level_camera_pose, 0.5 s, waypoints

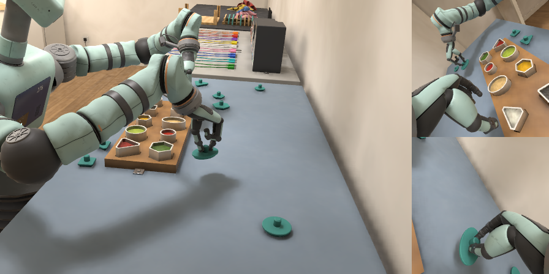R 20 384 774, 0 100 0, 94 0 35, 3, tips 13 28 105, 13 51 106, 6 37 57. L -44 352 1070, 0 100 0, -13 0 99, 32, tips 13 -9 104, 13 -69 105, 5 -36 62. Base. Camera 463, 2 42 91, 100 -5 0
R505596444500600500594500535003t500500500i500500500m500500500 L489588517500600500487500599032t500500500i500500500m500500500 B500500500

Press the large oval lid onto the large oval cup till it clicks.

R495592471500600500600500504000t500506498i501495498 L501588545500600500455500589019t500492500i500509500m500500501
